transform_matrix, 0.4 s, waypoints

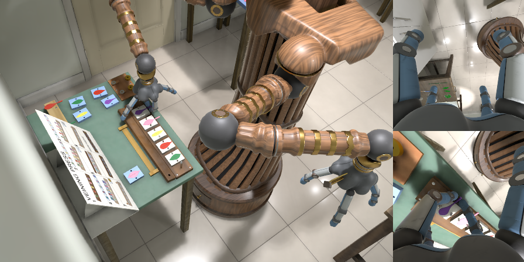R 461 -178 40, -1 0 -100, -12 99 0, 10, tips 0 -16 179, 140 0 163, 0 14 179, -140 0 163. L 148 626 345, 0 0 -100, 68 -74 0, 195, tips 0 110 179, 110 0 179, 0 -110 179, -110 0 179. Camera 831 803 1383, -31 -47 -83, -88 48 6
right matrix: -0.993 -0.118 -0.009 0.461 -0.118 0.993 -0.004 -0.178 0.009 -0.003 -1.000 0.040; gripper: 0.010; thumb: 0.000 -0.016 0.179; index: 0.140 0.000 0.163; middle: 0.000 0.014 0.179; ring: -0.140 0.000 0.163
left matrix: 0.735 0.678 0.000 0.148 0.678 -0.735 0.000 0.626 0.000 0.000 -1.000 0.345; gripper: 0.195; thumb: 0.000 0.110 0.179; index: 0.110 0.000 0.179; middle: 0.000 -0.110 0.179; ring: -0.110 0.000 0.179

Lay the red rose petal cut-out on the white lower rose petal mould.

right matrix: -0.993 -0.118 -0.009 0.461 -0.118 0.993 -0.004 -0.179 0.009 -0.003 -1.000 0.042; gripper: 0.016; thumb: 0.000 -0.017 0.179; index: 0.145 0.000 0.158; middle: 0.000 0.018 0.179; ring: -0.145 0.000 0.158
left matrix: 0.740 0.673 0.002 0.148 0.673 -0.740 0.004 0.626 0.004 -0.001 -1.000 0.346
